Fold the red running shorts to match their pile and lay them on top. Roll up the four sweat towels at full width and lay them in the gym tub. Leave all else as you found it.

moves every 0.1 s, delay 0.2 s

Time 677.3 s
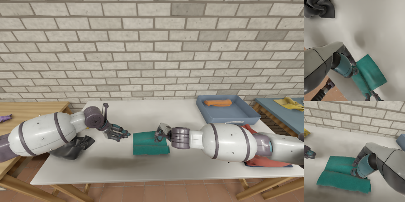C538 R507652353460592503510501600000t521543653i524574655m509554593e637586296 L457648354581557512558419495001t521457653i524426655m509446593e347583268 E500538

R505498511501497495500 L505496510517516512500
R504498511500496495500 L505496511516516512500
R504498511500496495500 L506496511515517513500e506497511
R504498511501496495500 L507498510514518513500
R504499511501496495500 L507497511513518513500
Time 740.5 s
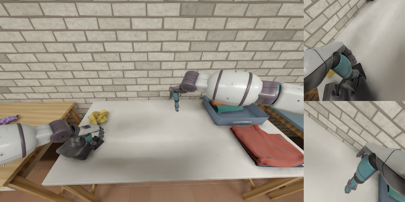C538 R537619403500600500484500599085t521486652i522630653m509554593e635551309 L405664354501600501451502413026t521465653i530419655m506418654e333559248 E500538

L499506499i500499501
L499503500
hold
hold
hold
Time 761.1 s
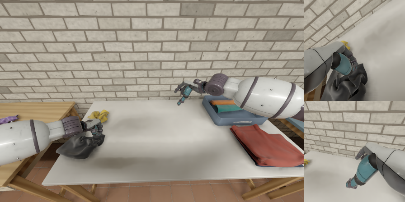C538 R541604400448585508496489599066t522499653i521616655m509554593e653556288 L405659363501600500505500400000t522443649i530432653m506433653e336565254 E500538

L500500500
hold
R501498499501500501500t500502500i500498500 L501499500
R503490496504502506500t500504501i500496501m500500499 L502497499
R506484493507503510500t499500500i499500500m499500500 L503494499
R507482491509503511500t500502500i500498500m499500500 L505490498
R506482492510503511500t500505499i500495499m500500501 L506487498
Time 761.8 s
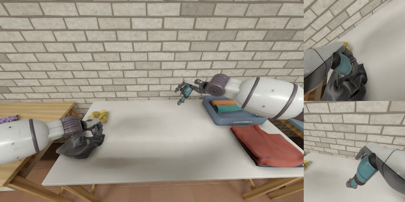C538 R542602399445583511498486599063t522501654i521615655m509554593e654557285 L406658363501600500505500400000t522443649i530432653m506433653e336565254 E500538

R505484493511502510500t500508500i500492500m501500500 L508485498
R504486493511501508500t500508500i500493500m501500498 L509483498
R504487494512500507500t500499500i500499500m500500499 L512480498499501501500
R503488495513499506500t500501500i500498500 L514477498e501493506
R503492495513498504500t500503500i500496500m500500501 L517476497500500500500e501493506
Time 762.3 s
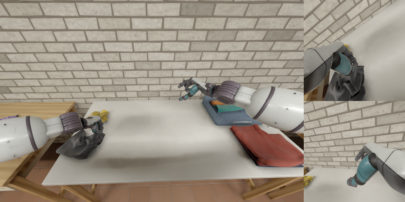C538 R544592396432568527506469595052t521508653i521607655m509554593e660562274 L409651362501600500505500400000t522443649i530432653m506433653e336563254 E500538

R503494496513496503500t500507500 L517476498e502495507
R502498498513494501500t500504500i500496500 L518478498
R501500500514493500500t500504500i500495500 L519478499
R500501500514493499500t500504500 L521480500
R501502501514492498500i500495500 L522481501
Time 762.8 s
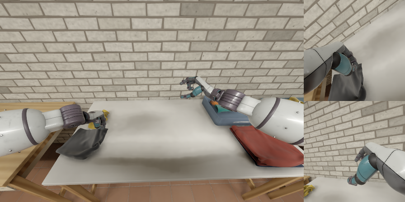C538 R545587394426556537503448585045t522513653i521602655m509554593e661572267 L418638361500600500505500400000t522443649i530432653m506433653e336561257 E500538

R501502501515491497500t500504500i500496500 L522481501
R501502500515491496500t500504500i500496500 L522481502
R500502500516491495500t500504500i500497500 L522481502
R500501500516491495500t500504500i501497500 L522480502e508496519
R500502500516490495500t500504500i500498500e492516505 L520479502
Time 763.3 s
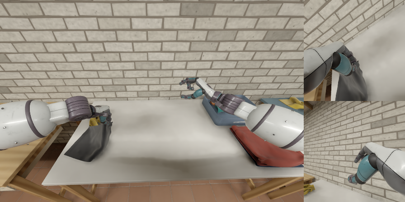C538 R545587394423549540487425565035t522519653i521595655m509554593e658584265 L431626362500600500505500400000t522443649i530432653m506433653e340561267 E500538

R501500501517490494500t500508499i501490499m500500498 L520478502
R500501500517491494500t500499500i500499500m500500499 L519478502
R500501500517491494500t500501500i500499500m500500501 L518478503
R500501500516491494500t500500501 L517477502500501499500
R500500501516491493500t500502500 L517476502
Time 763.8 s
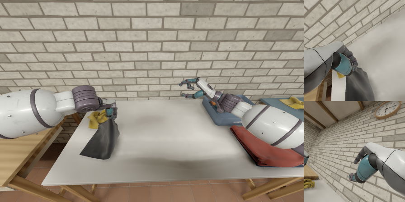C538 R545587394421544542471412538026t522525653i522588654m509554591e655589267 L441616363500600500505500400000t522443649i530432653m506433653e344559274 E500538

R500500500517491493500t500503500i500497500m499500500 L516476502500501499500
R500501500516491493500i500499500 L516476503e508490514
R500501500516492494500 L515476503499500499500
R500500500516492494500 L515475503499500498500
R500502500515492493500i500499500m501500500 L515476502500501498500
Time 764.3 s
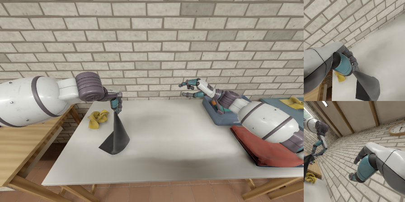C538 R545587394419540542455411499025t522526653i522589655m508554593e649593275 L451602365502600500503500400000t522443649i530432653m506433653e349555284 E500538

R500499501515492493500 L514474503
R500500500516493493500t500501500 L514475503500501499500
R500501500516493492500 L514475503
R500500500516493492500 L514474504500501499500e509487513
R501499500515493492500 L513473504
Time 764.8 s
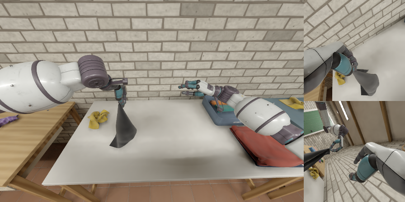C538 R545588394418537543448420469024t522527653i522589655m509554593e646594280 L458590366504600500502500400000t522443649i530432653m506433653e353552289 E500538

R500501499515493493500t500501500i500499500 L511474503500500499500
R500499499516493493500 L511473503500500498500
R499501499516493492500 L511473504500501498500
R500499499516493492500 L511473504
R500501499515493492500t500501500i500499500 L510473504500501499500e509486509
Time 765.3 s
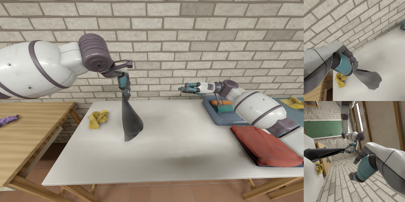C538 R545588394417534543445444438023t522528654i522588655m509554593e642591286 L465574368507600500501500400000t522443649i530432653m506433653e358545297 E500538

R500500499515493492500 L510473504500501499500e509485509
R500499499516494492500 L510473504500501499500e509486509
R500501499516494492500 L508473504500501499500
R500499499516494493500i500499500 L508471504
R500500499516494493500 L508472504500501499500
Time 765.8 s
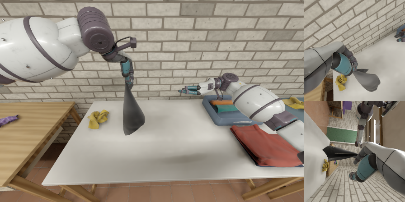C538 R545588393416532544448473419021t522529654i522587655m509554593e641588290 L471559370509600500499500400000t522443649i530432653m506433653e363537302 E500538

R500501499516494492500 L509473504500501499500
R500500499516494492500t500501500 L509472504500501499500
R500500498517494493500 L507473504500501499500
R500500498517495493500 L506474503501501499500e509486505
R500500498517495493500t499501500 L506475503501501499500e507484503
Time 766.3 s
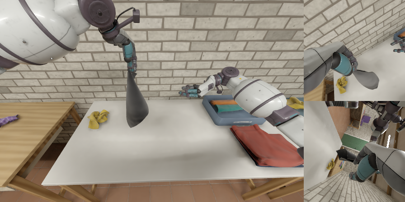C538 R545587392415530544455503411021t522529654i522586655m509554593e641586292 L475545373511599500498500400000t522443649i530432653m506433653e368532306 E500538

R500500498517495494500i500499500 L505476503e506487503
R500501497517495494500 L505480503500501499500
R500502498518495494500 L505482503500501499500
R500502497518495495500 L504482503
R499503496519495497500t500501500i500499500 L503484502
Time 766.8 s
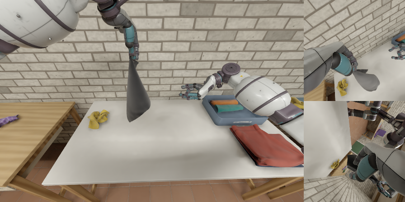C538 R545588392414524544466537413019t521530654i523586655m509554593e642584291 L478533375512599500496501400000t522443649i530432653m506433653e372526309 E500538

R498503495520495498500 L502487501500501500500
R498504495520495498500 L502489501
R498504495520496498500 L501490502
R497505494520496499500 L501492502500500499500
R497504494520496500500 L501494501
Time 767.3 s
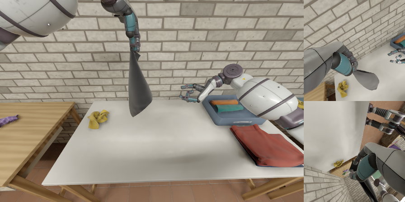C538 R544589389410513543477568430018t521531654i523585655m509554593e646585286 L479525376513599500494501400000t522443649i530432653m506433653e375522310 E500538

R498504495518497500500 L501496500
R499502497510499500500
R500500499503500500500
L500500501
hold
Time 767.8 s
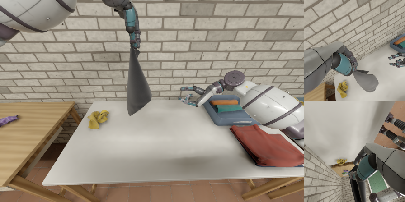C538 R543590387408500539481587454018t521531654i523585655m509554593e649588279 L480522376514599500494501400000t522443649i530432653m506433653e376521311 E500538

R499501500
hold
hold
hold
hold
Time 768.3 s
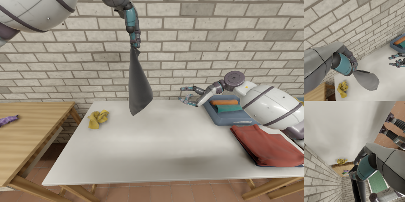C538 R543590387408500539480587454018t521531654i523585655m509554593e649588279 L480522376514599500494501400000t522443649i530432653m506433653e376521311 E500538

hold
hold
hold
hold
hold
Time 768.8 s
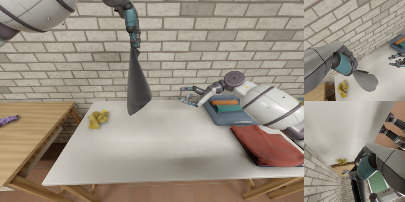C538 R543590387408500539480587454018t521531654i523585655m509554593e649588279 L480522376514599500494501400000t522443649i530432653m506433653e376521311 E500538

hold
hold
hold
hold
hold
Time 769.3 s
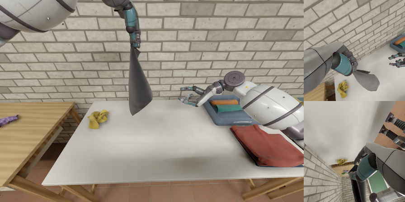C538 R543590387408500539480587454018t521531654i523585655m509554593e649588279 L480522376514599500494501400000t522443649i530432653m506433653e376521311 E500538

hold
hold
hold
hold
hold
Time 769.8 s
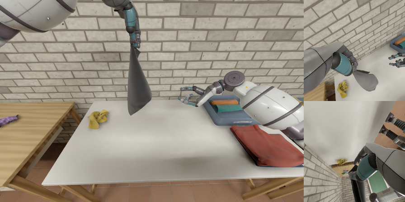C538 R543590387408500539480587454018t521531654i523585655m509554593e649588279 L480522376514599500494501400000t522443649i530432653m506433653e376521311 E500538

hold
hold
hold
hold
hold
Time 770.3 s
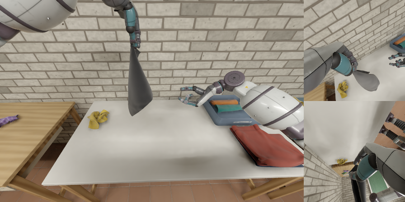C538 R543590387408500539480587454018t521531654i523585655m509554593e649588279 L480522376514599500494501400000t522443649i530432653m506433653e376521311 E500538

hold
hold
hold
hold
hold
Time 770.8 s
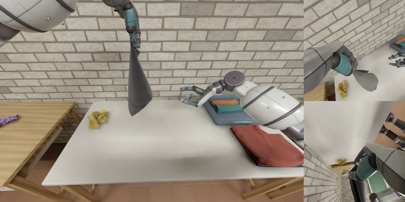C538 R543590387408500539480587454018t521531654i523585655m509554593e649588279 L480522376514599500494501400000t522443649i530432653m506433653e376521311 E500538

hold
hold
hold
hold
hold
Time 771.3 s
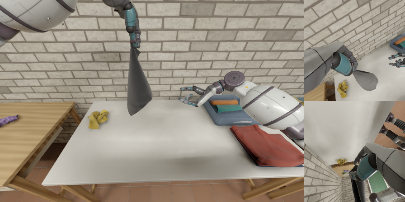C538 R543590387408500539480587454018t521531654i523585655m509554593e649588279 L480522376514599500494501400000t522443649i530432653m506433653e376521311 E500538

hold
hold
hold
hold
hold
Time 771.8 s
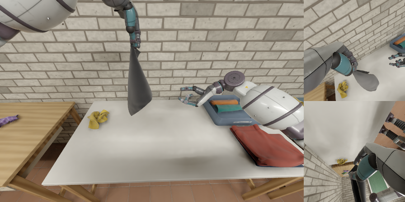C538 R543590387408500539480587454018t521531654i523585655m509554593e649588279 L480522376514599500494501400000t522443649i530432653m506433653e376521311 E500538

hold
hold
hold
hold
hold
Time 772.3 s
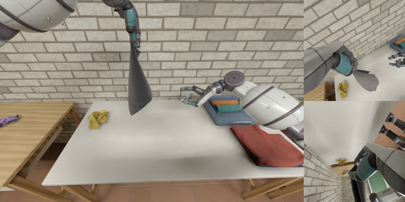C538 R543590387408500539480587454018t521531654i523585655m509554593e649588279 L480522376514599500494501400000t522443649i530432653m506433653e376521311 E500538

hold
hold
hold
hold
hold
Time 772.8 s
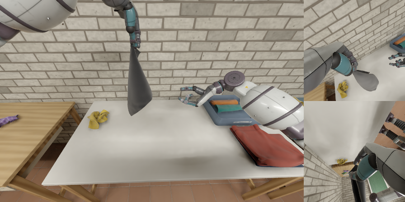C538 R543590387408500539480587454018t521531654i523585655m509554593e649588279 L480522376514599500494501400000t522443649i530432653m506433653e376521311 E500538

hold
hold
hold
hold
hold
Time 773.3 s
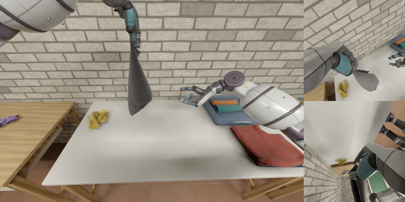C538 R543590387408500539480587454018t521531654i523585655m509554593e649588279 L480522376514599500494501400000t522443649i530432653m506433653e376521311 E500538

hold
hold
hold
R498500500498499501500
R495500500496499502500
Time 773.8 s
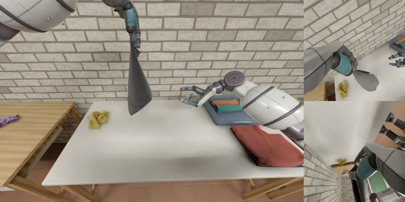C538 R543590387408500539480587454018t521531654i523585655m509554593e649588279 L480522376514599500494501400000t522443649i530432653m506433653e376521311 E500538

R492500501494499503500
R490500501491498503500t500501500i500499500
R487500500489498504500
R484500501487498505500
R483501500487497505500
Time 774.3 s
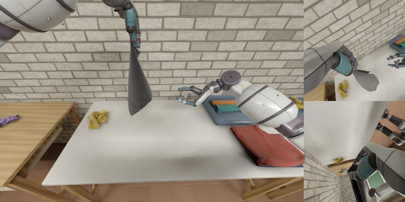C538 R539590387407501537478580444018t521531654i523585655m509554593e646590282 L480522376514599500494501400000t522443649i530432653m506433653e376521311 E500538

R483500501487497505500
R483501500486497506500
R483501500486497506500
R484501501487497506500
R484500501487497505500t500502500i500499500
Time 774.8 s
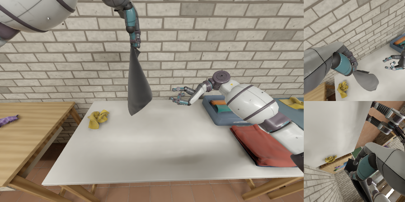C538 R530591386405501532475560424017t521532654i523584655m509554593e639593290 L480522376514599500494501400000t522443649i530432653m506433653e376521311 E500538

R483500500486497505500t500501500
R483500500486497506500
R483501500487497506500
R483501501487497505500
R483501501487497505500
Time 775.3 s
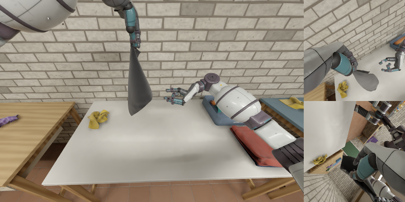C538 R521591386404499527474536410015t522533654i523583655m509554593e630597297 L480522376514599500494501400000t522443649i530432653m506433653e376521311 E500538

R484501500487498506500
R485501500488498505500
R487501500489498505500t500501500i500499500
R489500500491498504500
R491501500493498503500
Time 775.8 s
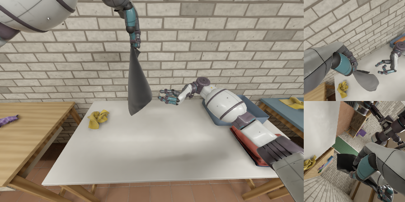C538 R512591386403497523477512403015t522533654i523583655m509554593e621601301 L480522376514599500494501400000t522443649i531432653m506433653e376521311 E500538

R494500500495499502500
R495501500496500502500
R497500500498500501500
hold
hold
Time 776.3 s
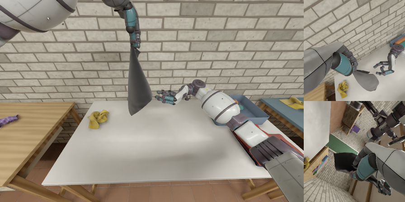C538 R508591386402495521479499402014t522534654i523583655m509554593e617604303 L480522376514599500494501400000t522443649i530432653m506433653e376521311 E500538

hold
R497500500
R493499500
R488497500
R485497501
R484497502
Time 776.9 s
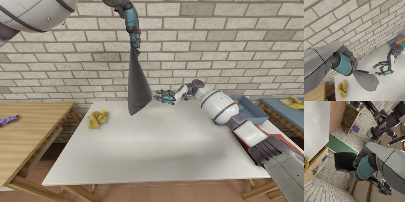C538 R507591386402495521479500402014t522534654i523583655m509554593e616604304 L480522376514599500494501400000t522443649i530432653m506433653e376521311 E500538

R484498503
R484499503e493498507
R485499503
R487499503
R489499502
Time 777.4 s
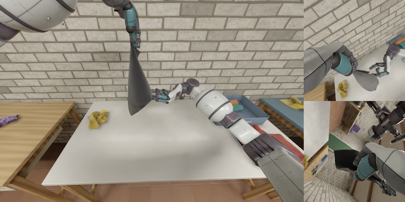C538 R498590387402495521479500402014t522534654i523583655m509554593e611604307 L480522376514599500494501400000t522443649i531432653m506433653e376521311 E500538

R492500502
R494500502
hold
hold
hold
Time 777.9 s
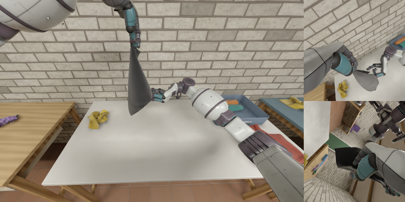C538 R493589388402495521479500402014t522534654i523583655m509554593e608604309 L480522376514599500494501400000t522443649i530432653m506433653e376521311 E500538

R499499501t499504500i500496500
R498499502t500504499i500497499
R498499502t500507499i501494499m500500497
R499500502t500502500i500498500m499500500
Rt500503500i500498501
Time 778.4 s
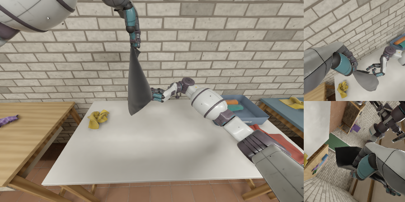C538 R492589389402495521479500402009t521537653i523579654m509554593e607603310 L480522376514599500494501400000t522443649i530432653m506433653e376521311 E500538

Rt500502501i500498501m500500502
Rt500501500i500499500
Rt500506499i501494499m500500498
Rt500503500i501496500m500501500
Rt500504500i501496500
